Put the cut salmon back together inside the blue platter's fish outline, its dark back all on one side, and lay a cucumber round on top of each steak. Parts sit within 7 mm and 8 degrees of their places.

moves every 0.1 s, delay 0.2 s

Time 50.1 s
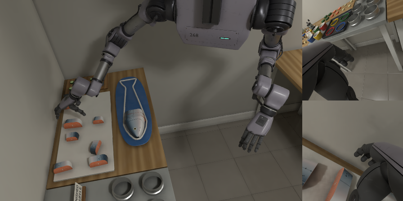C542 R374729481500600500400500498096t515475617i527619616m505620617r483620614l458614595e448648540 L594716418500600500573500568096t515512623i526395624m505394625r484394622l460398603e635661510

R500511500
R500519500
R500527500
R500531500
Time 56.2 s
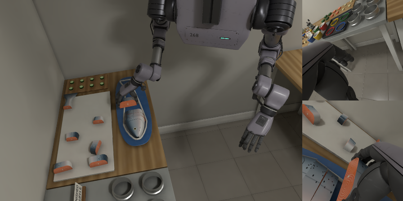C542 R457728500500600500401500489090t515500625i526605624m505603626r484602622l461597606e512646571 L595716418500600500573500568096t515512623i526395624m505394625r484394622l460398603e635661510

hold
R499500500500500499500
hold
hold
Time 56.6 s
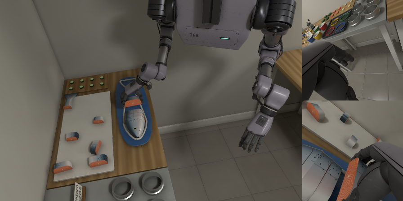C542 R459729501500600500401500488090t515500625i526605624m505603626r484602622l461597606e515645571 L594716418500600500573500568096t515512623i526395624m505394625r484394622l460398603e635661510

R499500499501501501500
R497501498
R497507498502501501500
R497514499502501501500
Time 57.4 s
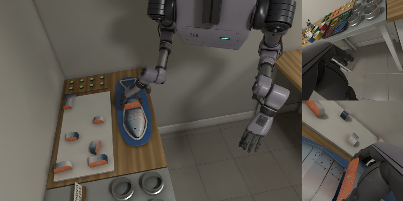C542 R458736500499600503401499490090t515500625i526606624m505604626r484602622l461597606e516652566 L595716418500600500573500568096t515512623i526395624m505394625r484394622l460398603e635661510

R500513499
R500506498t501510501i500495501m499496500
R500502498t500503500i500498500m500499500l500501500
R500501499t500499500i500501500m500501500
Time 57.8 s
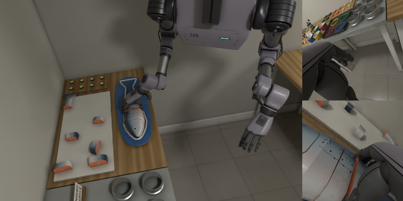C542 R458745500499600503401499490090t515500625i526606624m505604626r484602622l461597606e516655563 L594716418500600500573500568096t515512623i526395624m505394625r484394622l460398603e635661510

Ri500501500r500501500
Rt500500501i500501500m500501500r500502500l500501500
Ri500501499m500501499r500502500l500501499
Rt500499500i500503498m500503498r500503500l500502499
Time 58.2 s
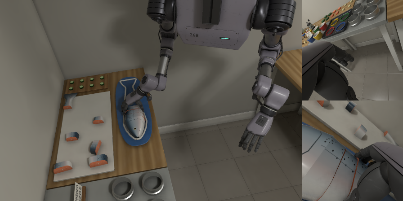C542 R458745499499600503401499490094t515497625i526607623m505605626r484603622l461598605e516655563 L594716418500600500573500568096t515512623i526395624m505394625r484394622l460398603e635661510

Rt501492498i501508495m500508496r499507498l499507496
Rt501482492i501510493m500511493r499509495l498511494
Rt500479491i501511492m500511493l497512492
Rt500484493i501511492m500510493r499510493l497513490
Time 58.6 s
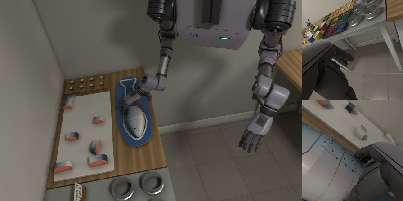C542 R458745499499600503401499490096t515491624i527613620m505611623r484609621l461601604e516655563 L594716418500600500573500568096t515512623i526395624m505394625r484394622l460398603e635661510

Rt500490493i501511491m500510492r499510493
Rt500494494i501506495m500506495r499508494
Ri500502498r499505496l499504496
Ri500499501m500499501
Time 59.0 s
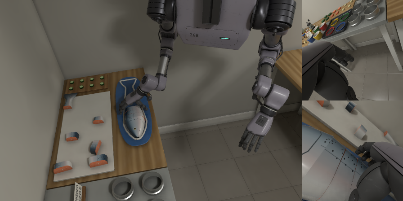C542 R458745499499600503401499490096t515469613i529628608m505626612r482622611l458614594e516655563 L594716418500600500573500568096t515512623i526395624m505394625r484394622l460398603e635661510

R500499500i500498502l499503497
R500497500i500497503r500501500l499503497
R500490500l499503497
R500479500i500498502
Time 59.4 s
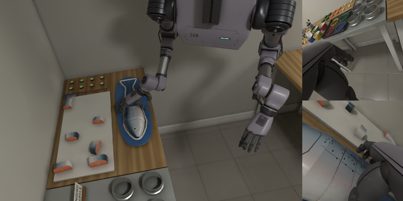C542 R458745499499600503401499490096t515469611i528627610m505625613r482624609l457616592e516655563 L594716418500600500573500568096t515512623i526395624m505394625r484394622l460398603e635661510

R500470499
R498466497
R494472488
R488482476500499500500
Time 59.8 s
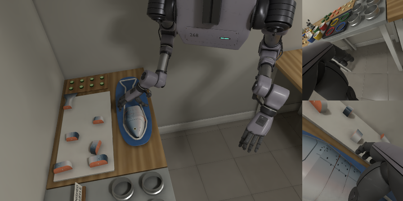C542 R458735499499600502401499490096t515469611i528624612m505625613r482625609l457619590e516651567 L594716418500600500573500568096t515512623i526395624m505394625r484394622l460398603e635661510

R482492463
R477498454500498500500
R475500449500498500500
R474500447500498500500
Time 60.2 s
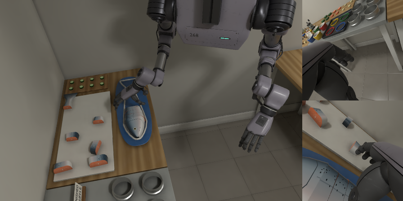C542 R451729485499600502401499488096t515469611i528624612m505625613r482625609l457619590e511660559 L594716418500600500573500568096t515512623i526395624m505394625r484394622l460398603e635661510

R474500449499498500500
R474500449499498500500
R474499448499498500500
R474499448499498500500
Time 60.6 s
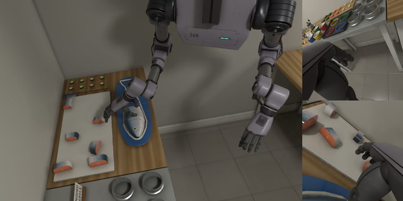C542 R440729463499600502401499485096t515469611i528624612m505625613r482625609l457619590e502673539 L594716418500600500573500568096t515512623i526395624m505394625r484394622l460398603e635661510

R474500448500498500500
R474500448500498500500
R474500447499498500500
R474500449499498500500
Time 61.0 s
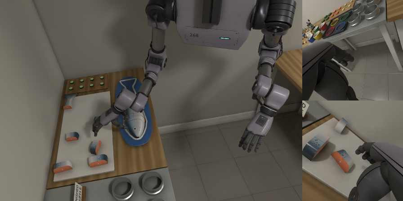C542 R431729444500600501401500483096t515469611i528624612m505625613r482625609l457619590e494680517 L594716418500600500573500568096t515512623i526395624m505394625r484394622l460398603e635661510

R477499455499498500500
R481499463499498500500
R487500474
R493500486
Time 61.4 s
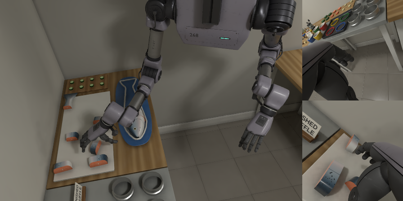C542 R421728423500600500402500480096t515469611i528624612m505625613r482625609l457619590e487680497 L594716418500600500573500568096t515512623i526395624m505394625r484394622l460398603e635661510

R498500496
hold
R500500500
hold
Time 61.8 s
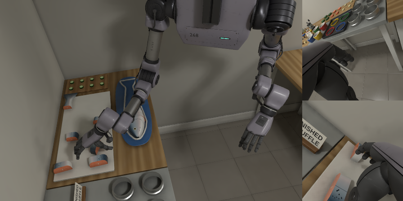C542 R418728417500600500402500479096t515469611i528624612m505625613r482625609l457619590e485680493 L594716418500600500573500568096t515512623i526395624m505394625r484394622l460398603e635661510

hold
Rt500501501i500499501
Rt500505504i499494505m500497503r501488504l500498502
Rt500511508i499488509m500491507r504454505l505479513
Rt500514509i498487509m500488509r506424479l513439510
Rt500513507i499487507m500486508r505435455l515425479
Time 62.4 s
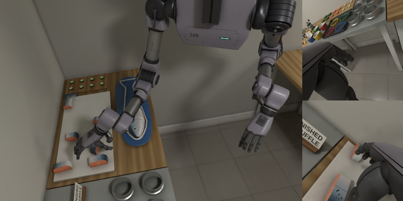C542 R418729417500600500402500479096t515472614i528621615m505623615r483616613l457617592e485680493 L594716418500600500573500568096t515512623i526395624m505394625r484394622l460398603e635661510

Rm500490506l510449456
Rt500504502m500494503l503482463
Rr500499493
Rr500500495l500500495
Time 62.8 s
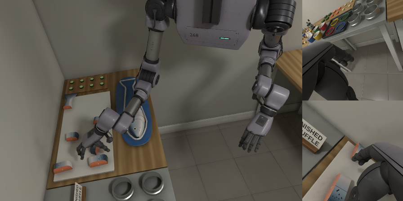C542 R418729417500600500402500479096t515487623i526606624m505608625r489541572l473538568e485680493 L594716418500600500573500568096t515512623i526395624m505394625r484394622l460398603e635661510

hold
R500503500
R500507500
R500515500
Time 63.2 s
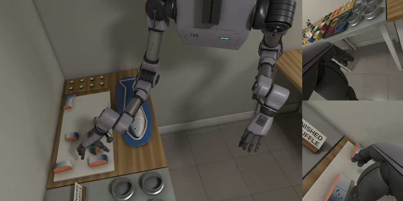C542 R418729417500600500402500479096t515487623i526606624m505607625r489540566l473537559e485680493 L594716418500600500573500568096t515512623i526395624m505394625r484394622l460398603e635661510

R500523500
R500529500
R500530500t500502501i500498501
R500525500t500506501i499492501m500496500
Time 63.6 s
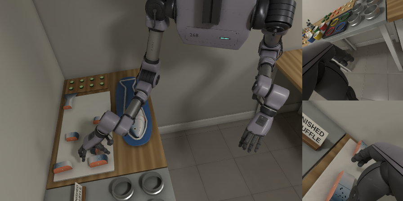C542 R418736418500600500402500479096t515488623i526606624m505607625r489540566l473537559e486680491 L594716418500600500573500568096t515512623i526395624m505394625r484394622l460398603e635661510

R501517501t500506501m500495500
R500509500i499495500m500495500
Rt500505500i500495500m500495500
Rt499506500i499495500m500495500
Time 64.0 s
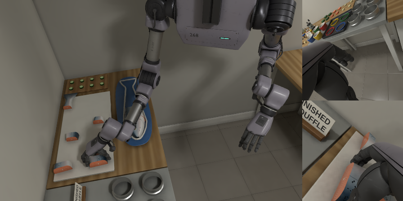C542 R418745418500600500402500479091t516494624i525598625m505602625r489540566l473537559e486679490 L594716418500600500573500568096t515512623i526395624m505394625r484394622l460398603e635661510

Rt499501500i500499500m500495500
Rt500503500i500499500m500499500
Rt501510502i500495501m500497501r500500499
Rt501518502i499492501m500494500r500500497l500500498
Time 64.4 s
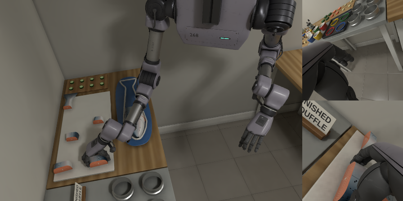C542 R418746418500600500402500479086t515495624i525595625m505598625r489540566l473537559e486679490 L595716418500600500573500568096t515512623i526395624m505394625r484394622l460398603e635661510

Rt501521501i499490501m500491500
Rt501519501m500491500r500500497l500500497
Ri499489501m500491500r500500497
Rm500491500r500500497l500500498
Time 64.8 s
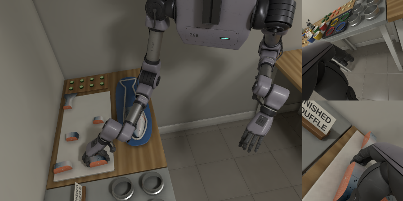C542 R418746418500600500402500479081t515500625i525595625m505597625r489540563l473537557e486679490 L594716418500600500573500568096t515512623i526395624m505394625r484394622l460398603e635661510

R500496500r500500497l500500498
R500489500
R500478500r500501497l500501498
R500467500
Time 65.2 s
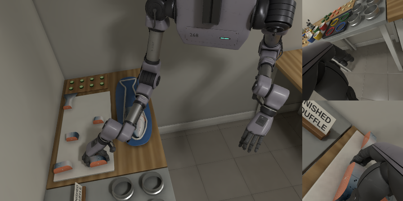C542 R418745418500600500402500479079t515501625i525593626m505596626r489540560l473537555e486679490 L595716418500600500573500568096t515512623i526395624m505394625r484394622l460398603e635661510

R502465503500496500500
R505471508501492500500r500501499l500501498
R510482516501484500500
R516492523500476500500
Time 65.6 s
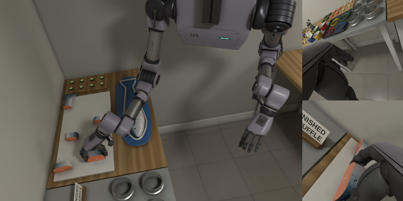C542 R418732418500600500403500476079t515501625i525593626m505596626r488541557l473538553e486680496 L594716418500600500573500568096t515512623i526395624m505394625r484394622l460398603e635661510

R520498530500469499500
R522500533500466499500
R523500533500465500500
R524500534499465500500
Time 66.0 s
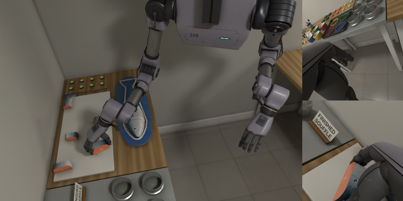C542 R425728429500600501418500442079t515501625i525593626m505596626r488542556l472539551e484678518 L595716418500600500573500568096t515512623i526395624m505394625r484394622l460398603e635661510

R523500534499465499500
R523500535500463499500
R523500534500464499500
R523500534500464499500
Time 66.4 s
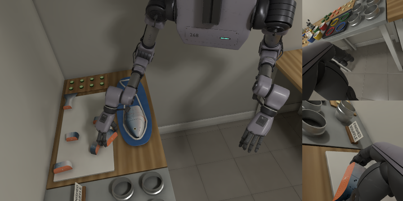C542 R435728443499600500457500409079t515501625i525593626m505596626r488542556l472539551e476667542 L594716418500600500573500568096t515512623i526395624m505394625r484394622l460398603e635661510

R523500535500464499500
R522500533500465499500
R523500534500465499500
R522500534500465499500
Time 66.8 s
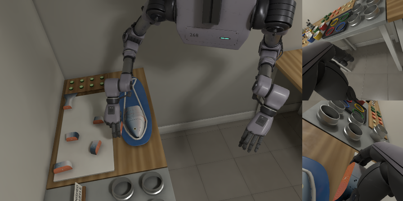C542 R445728457499600500509500400079t515501625i525593626m505596626r488542556l472539551e460648555 L594716418500600500573500568096t515512623i526395624m505394625r484394622l460398603e635661510

R523500535500464499500
R523500535501464499500
R522500534501465499500
R522500534500464499500
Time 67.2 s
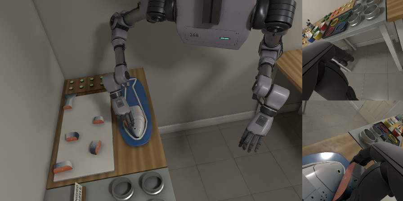C542 R455728472499600499557500418079t515501625i525593626m505596626r488542556l472539551e446631555 L594716418500600500573500568096t515512623i526395624m505394625r484394622l460398603e635661510

R522500535501464499500
R523500534501465499500
R523500534501464499500
R522500534501465500500
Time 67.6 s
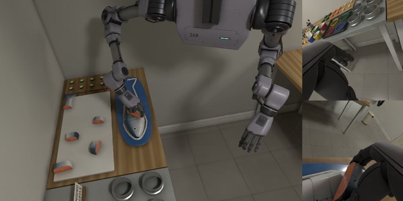C542 R465728486500600500590500457079t515501625i525593626m505596626r488542556l472539551e443626555 L594716418500600500573500568096t515512623i526395624m505394625r484394622l460398603e635661510

R519500530501469500500
R517501526501473500500
R510501517501482500500
R505501510501490500500
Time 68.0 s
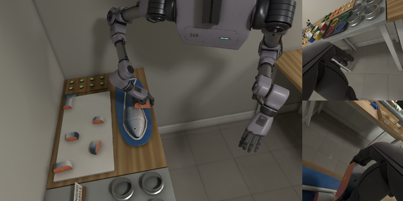C542 R475728500500600500600500508079t515501625i525593626m505596626r488542556l472539551e452632560 L594716418500600500573500568096t515512623i526395624m505394625r484394622l460398603e635661510

R501500504
R500500501500499500500
hold
hold
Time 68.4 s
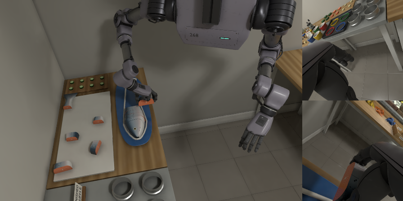C542 R477728503500600500599500517079t515501625i525593626m505596626r488542556l472539551e456635562 L594716418500600500573500568096t515512623i526395624m505394625r484394622l460398603e635661510

hold
B500495500
B501482500
B502467501
B503455501
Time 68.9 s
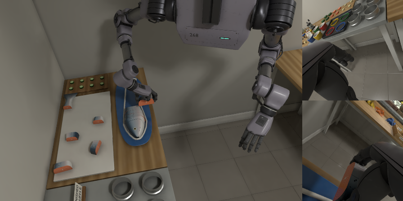C542 R476729503500600500599500517079t515501625i525593626m505596626r488542556l472539551e453635562 L594716418500600500573500568096t515512623i526395624m505394625r484394622l460398603e632661511

B503453502
B503461501
B502478501
hold
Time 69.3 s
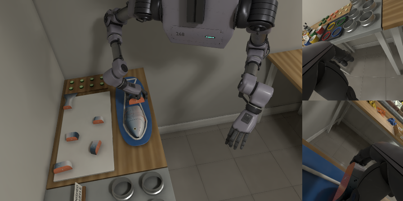C542 R458728509500600500599500517079t515501625i525593626m505596626r488542556l472539551e436635567 L576716424500600500573500568096t515512623i526395624m505394625r484394622l460398603e615661517

hold
hold
hold
hold
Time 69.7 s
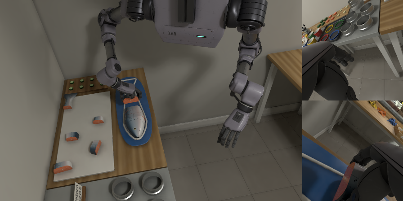C542 R455729509500600500599500517079t515501625i525593626m505596626r488542556l472539551e434635568 L574716425500600500573500568096t515512623i526395624m505394625r484394622l460398603e613661517

hold
R500504500
R500510500
R501521500
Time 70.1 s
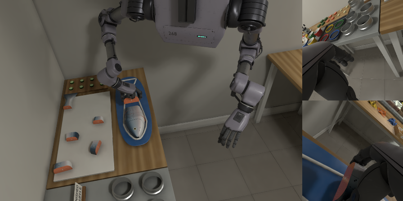C542 R455729509500600500598500517079t515501625i525593626m505596626r488542556l472539551e435636568 L573716425500600500573500568096t515512623i526395624m505394625r484394622l460398603e613661517

R500529501
R501530500500501501500
R501525500
R501517500
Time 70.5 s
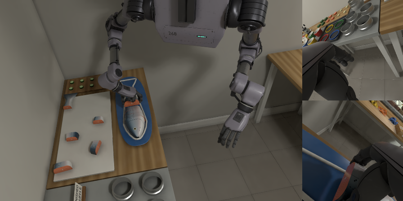C542 R455738510501600500599499517079t515501625i525593626m505596626r488542556l472539551e448648567 L574716425500600500573500568096t515512623i526395624m505394625r484394622l460398603e613661517

R501510499500500500500t501512500i500493500m499494500r500501499l500501500
R500504498t500504500i500498500m500498500r500500499
R500502498t500499500i500501500m500501500r500499500l500499500
Rr500499501l500499500
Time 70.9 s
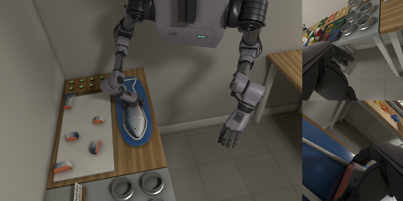C542 R455745509500600500599500516079t515500625i525593625m505596626r488543556l472540551e454654565 L573716425500600500573500568096t515512623i526395624m505394625r484394622l460398603e613661517

Ri500501500m500501500r500500501
Rt500500501m500501500
Rt500499500i500503500m500503500
Rt500495500i500505501m500508500r500499502l500499502
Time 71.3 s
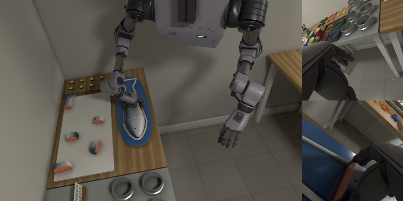C542 R455745509500600500599500516084t515497624i525595625m505597625r488542557l473539551e454654565 L573716425500600500573500568096t515512623i526395624m505394625r484394622l460398603e613661517

Rt500490498i501509499m500511500r500499505l500499505
Rt500492499m500506500r500498506l500500506
Rm500501500r500499506l500499505
hold
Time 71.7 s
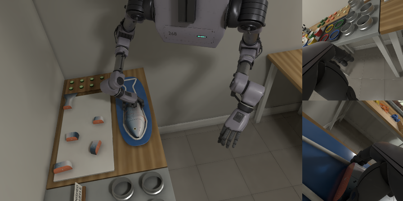C542 R455745509500600500599500516096t515488623i526603625m505608626r489541561l473538556e454654565 L573716425500600500573500568096t515512623i526395624m505394625r484394622l460398603e613661517

Rr500500502l500500502
R500498500r500500501
R500494500r500500501l500500501
R500484500
